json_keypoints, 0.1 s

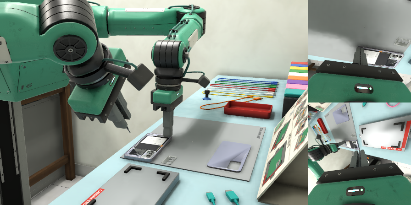R 534 -285 155, 1 65 -76, -2 -76 -65, 8. L 505 25 21, 0 0 -100, 4 -100 0, 0. Base. Camera 807 -786 337, -38 89 -26, 92 39 0
{"right": {"points": [532.9, -362.3, 246.7, 533.9, -273.9, 164.3, 533.4, -295.6, 145.9]}, "left": {"points": [505.3, 24.5, 140.8, 505.1, 14.9, 20.8, 504.3, 34.9, 20.8]}, "base": [0.0, 0.0, 0.000]}

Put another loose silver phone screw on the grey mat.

{"right": {"points": [533.0, -362.4, 246.7, 533.9, -277.2, 161.6, 533.6, -292.5, 148.7]}, "left": {"points": [504.8, 24.2, 144.0, 504.7, 14.6, 23.9, 503.9, 34.6, 24.0]}}
